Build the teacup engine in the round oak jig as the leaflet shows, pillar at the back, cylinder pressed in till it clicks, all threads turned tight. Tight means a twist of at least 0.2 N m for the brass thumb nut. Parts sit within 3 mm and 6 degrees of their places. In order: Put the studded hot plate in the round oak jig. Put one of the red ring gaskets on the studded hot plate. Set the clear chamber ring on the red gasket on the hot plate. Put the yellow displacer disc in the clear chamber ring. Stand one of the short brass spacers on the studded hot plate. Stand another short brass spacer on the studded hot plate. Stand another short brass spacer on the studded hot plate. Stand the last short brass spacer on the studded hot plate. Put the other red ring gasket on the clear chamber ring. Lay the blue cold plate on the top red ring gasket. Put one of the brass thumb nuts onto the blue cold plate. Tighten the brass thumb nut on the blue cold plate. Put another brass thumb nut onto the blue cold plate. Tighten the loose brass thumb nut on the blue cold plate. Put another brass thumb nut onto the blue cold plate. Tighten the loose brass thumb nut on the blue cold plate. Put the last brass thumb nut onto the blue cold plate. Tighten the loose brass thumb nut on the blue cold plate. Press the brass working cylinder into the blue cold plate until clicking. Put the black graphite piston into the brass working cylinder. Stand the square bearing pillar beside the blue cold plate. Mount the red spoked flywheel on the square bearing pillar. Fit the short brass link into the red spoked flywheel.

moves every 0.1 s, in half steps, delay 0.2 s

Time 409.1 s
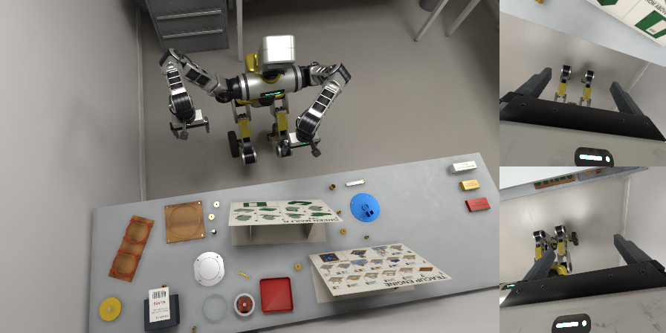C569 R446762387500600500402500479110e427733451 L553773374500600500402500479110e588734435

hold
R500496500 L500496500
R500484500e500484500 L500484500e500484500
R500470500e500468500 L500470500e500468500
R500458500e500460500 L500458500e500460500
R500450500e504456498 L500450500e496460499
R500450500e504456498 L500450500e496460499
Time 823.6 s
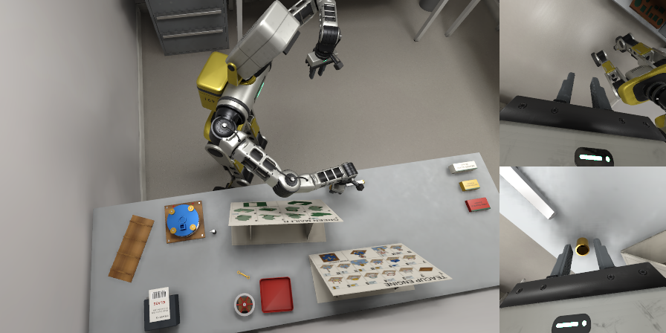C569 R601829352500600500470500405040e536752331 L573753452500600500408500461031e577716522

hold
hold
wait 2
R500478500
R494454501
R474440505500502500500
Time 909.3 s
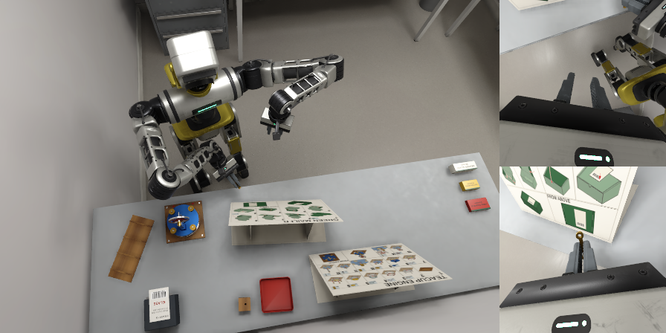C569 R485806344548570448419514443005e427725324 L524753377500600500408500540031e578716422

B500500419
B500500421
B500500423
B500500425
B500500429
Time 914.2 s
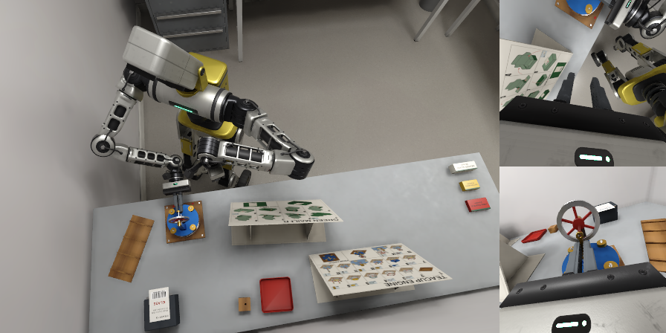C569 R430806316517511402401503483005e359763375 L471753341500600500461500592031e541716337

R501496496500500500500
R500496497496500499500
R500498497493500500500
R501500498491500498500
R500500500490500497500
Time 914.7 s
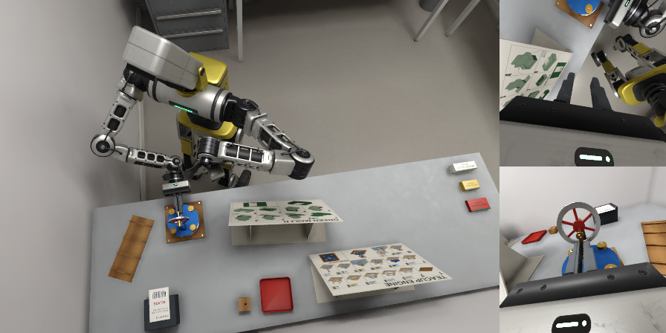C569 R430805315517508402401502483005e359763375 L471753341500600500461500592031e541716337

R500500500490500497500
R501500498491500498500
R502500497493500500500e501518508
R501500496e496518512
R499500494e497510508
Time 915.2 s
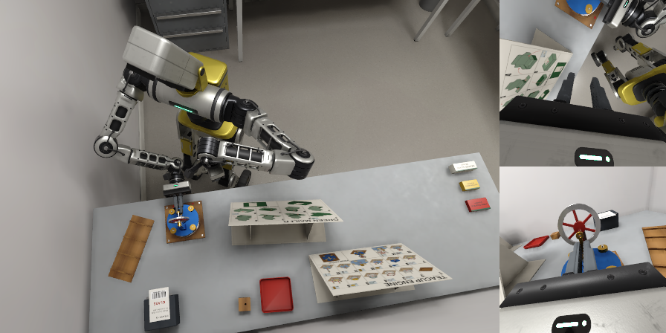C569 R430805315517500401401503483005e360767376 L471753341500600500461500592031e541716337

R500500493
hold
hold
hold
hold
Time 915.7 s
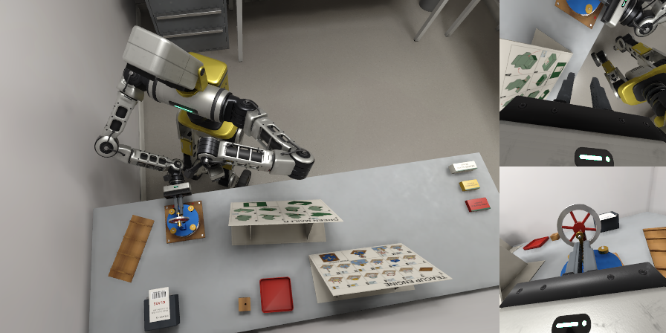C569 R430805314517500401401503483005e360768377 L471753341500600500461500592031e541716337

R500500500500500500513
hold
R500500500500500500540
R498500509500500500540
R496500519500500500511
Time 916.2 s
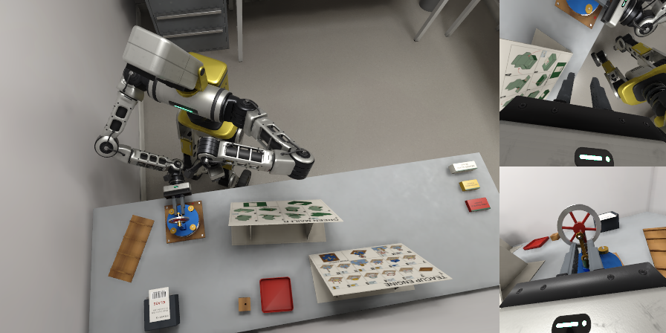C569 R430805314517500401401503483058e360768377 L471753341500600500461500592031e541716337

R495500524
R495500524
R498500516
hold
R500500500
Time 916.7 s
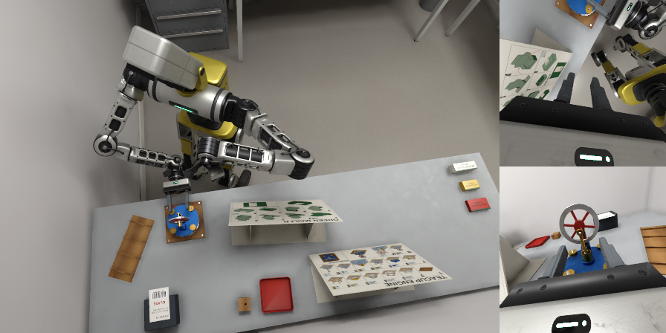C569 R429805319517500401401503483060e358769379 L471753341500600500461500592031e541716337

hold
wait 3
R500500500500500500536
hold
hold
hold
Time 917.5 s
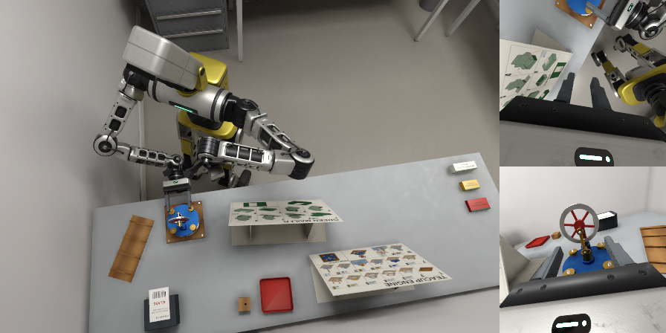C569 R429805319517500401401503483096e358769379 L471753341500600500461500592031e541716337

R501492498499500502500
R502474497498500506500e497482490
R502464484498500509500e499470484
R508474456498500513500e510472480
R511486438498500513500e521480478
R511496446498500509500
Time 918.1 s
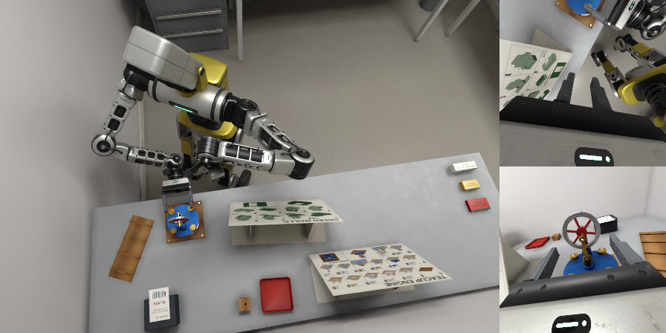C569 R430800314517499401402496483096e358764376 L471753341500600500461500592031e541716337

R507500463
R503500482502500501500
hold
hold
R499500502500500500460
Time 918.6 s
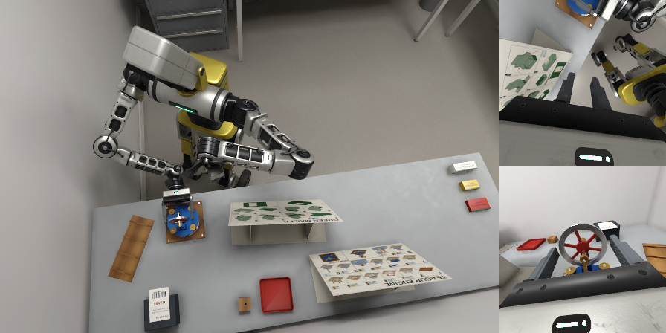C569 R432799306517500401402491483096e362763373 L471753341500600500461500592031e541716337

R500500500500500500460
R500500500500500500460
R500500500500500500490
R500500500498500499490
R500500500501500496490
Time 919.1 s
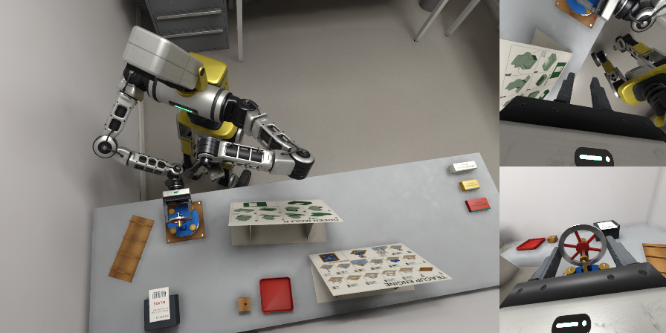C569 R432799306517500401402491483083e361763373 L471753341500600500461500592031e541716337

R500500500503500490500
R500500500502500484500
R500500500503500482500
R500500500504500481500e498504503
R500500500503500482500
